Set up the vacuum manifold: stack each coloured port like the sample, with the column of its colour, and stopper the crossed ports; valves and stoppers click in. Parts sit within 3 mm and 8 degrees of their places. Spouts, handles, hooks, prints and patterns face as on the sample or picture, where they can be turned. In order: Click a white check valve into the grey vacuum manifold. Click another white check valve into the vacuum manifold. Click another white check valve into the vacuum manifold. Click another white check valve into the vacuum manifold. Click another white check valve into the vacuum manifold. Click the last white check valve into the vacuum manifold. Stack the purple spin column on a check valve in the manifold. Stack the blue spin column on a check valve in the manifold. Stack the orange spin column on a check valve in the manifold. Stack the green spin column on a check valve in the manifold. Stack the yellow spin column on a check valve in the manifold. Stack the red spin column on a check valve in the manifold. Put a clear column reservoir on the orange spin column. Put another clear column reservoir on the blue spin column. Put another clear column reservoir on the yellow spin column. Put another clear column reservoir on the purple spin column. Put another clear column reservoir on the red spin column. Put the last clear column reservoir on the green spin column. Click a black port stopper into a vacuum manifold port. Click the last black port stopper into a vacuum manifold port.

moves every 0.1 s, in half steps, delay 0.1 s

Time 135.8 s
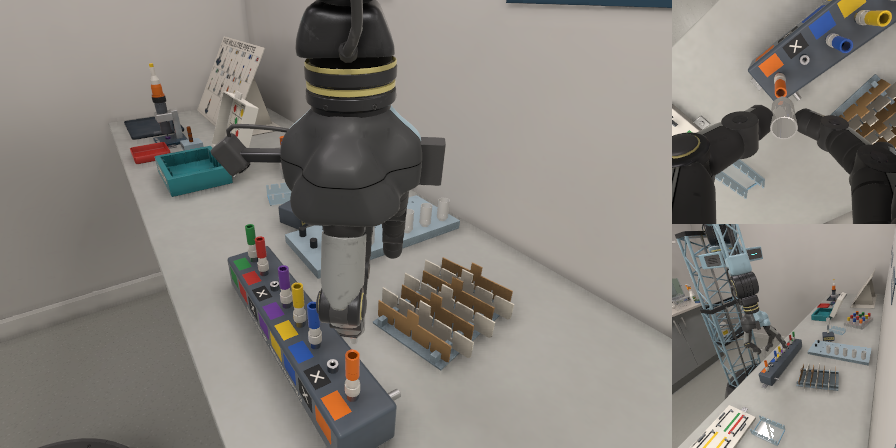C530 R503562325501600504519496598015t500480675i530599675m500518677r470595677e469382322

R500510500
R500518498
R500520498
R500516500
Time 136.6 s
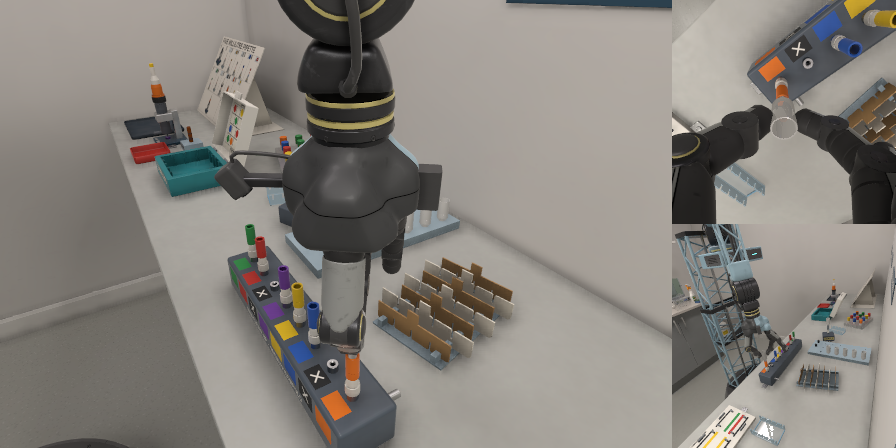C530 R503567325501600504519496598015t500480675i530599675m500518677r470595677e471386321

R498520501
R498520501
Rt500516494i500499500m500476490
Rm500475490
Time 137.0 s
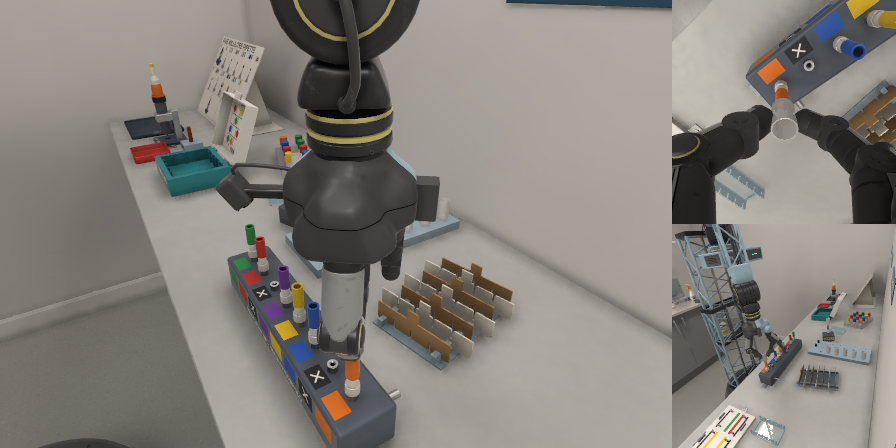C530 R502569325501600504519496598014t500480675i530599675m500518677r470595677e472389321

R500512500t500517493i500498500m500472488
Rt500518493i500497501
Rt500513495i500498501m500478491
R500506500t500504499i500501500m500492498
R500502500t500499500m500500501
Rm500501500
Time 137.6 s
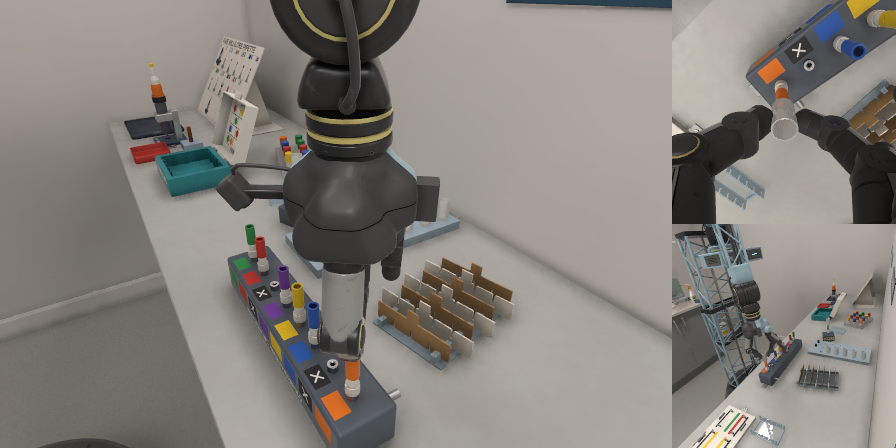C530 R502569325501600504518496598015t500480675i530596676m500518677r470595677e472389321

Rt500499500
Rt500499500m500500499
R500496502t500497500m500502500
R500478500t500496500m500503500
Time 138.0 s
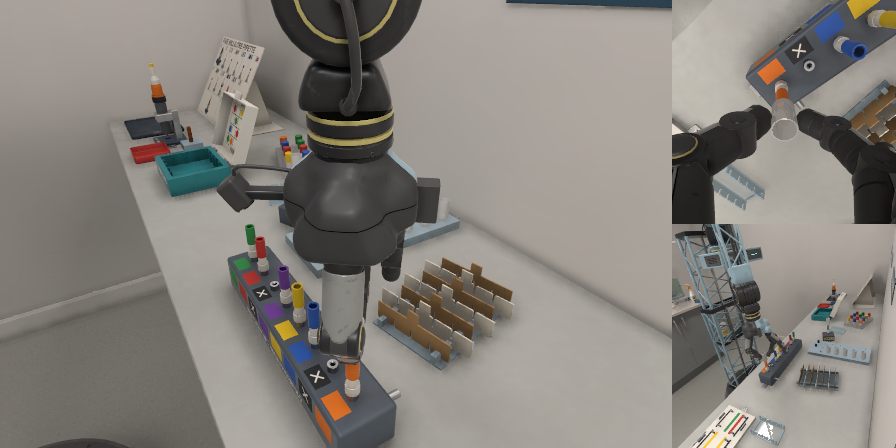C530 R502570325501600504519496598019t500478675i530598675m500520677r470595677e472389321

R501458502
R502446517i500508496m500502500r500509496
R504450536i500516490m500502500r500517491
R509468562i500520487r500517490
